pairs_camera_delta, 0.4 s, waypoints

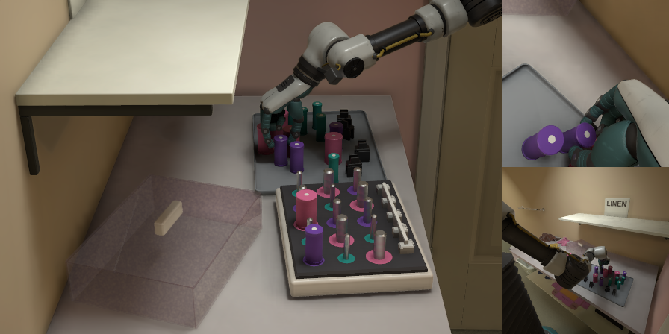R 62 -54 1723, 3 88 48, -98 11 -14, 14, tips 15 27 125, 15 68 126, 6 44 74, -10 40 66, -22 39 60. Base. Camera 826, -3 -88 -47

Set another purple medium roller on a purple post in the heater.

position x=+0 y=+0 z=+0 rotation rx=-0.3 ry=-0.6 rz=+0.1 grip=-14 thumb thumb_x=+1 thumb_y=+14 thumb_z=-4 index index_x=+2 index_y=-17 index_z=-5 middle middle_x=+0 middle_y=+0 middle_z=-3 ring ring_x=+0 ring_y=+0 ring_z=-3 little little_x=+1 little_y=+1 little_z=-2 | base forward=+0 left=+0 turn_left=+0.0
